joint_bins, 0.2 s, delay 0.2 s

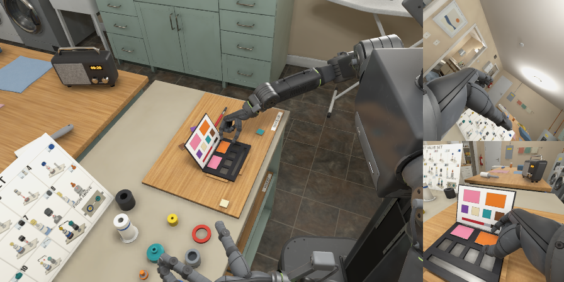R joints -12 53 -10 116 38 -36 65, 461 -259 61, 22 60 -77, 94 -34 0, 20, tips 12 17 105, 13 62 106, 5 37 63, -8 33 56, -18 33 50. L joints 3 31 29 138 49 -42 80, 471 307 451, 69 -72 10, -67 -68 -29, 81, tips 13 10 103, 18 -89 104, 3 -89 105, -11 -90 102, -24 -88 86. Torso joints 805. Base. Camera 403 485 862, 11 -67 -73, -99 -8 -7

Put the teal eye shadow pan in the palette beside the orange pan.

71 129 173 142 126 142 134 80 128 128 128 128 128 128 128 128 128 128 128 128 128 128 128 128 128 128 128 128 128 128 255 128 128 128 128 128 128 128 128 128 128 128 128 128 128 128 128 128 128 128
